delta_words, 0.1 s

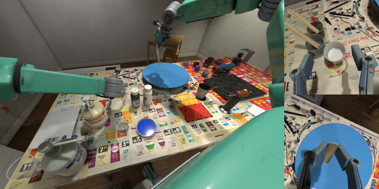R 104 224 697, -16 83 54, 92 -8 39, 17. L -142 373 462, -12 60 79, 99 0 15, 74. Base. Head -29 44. Camera 484, 0 70 72, 100 0 0

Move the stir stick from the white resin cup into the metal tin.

R right 53 up 8 away 24 tipaway 3 cw 5 tipleft 1 close 16 L right 2 down 14 away 5 ccw 1 B500500500
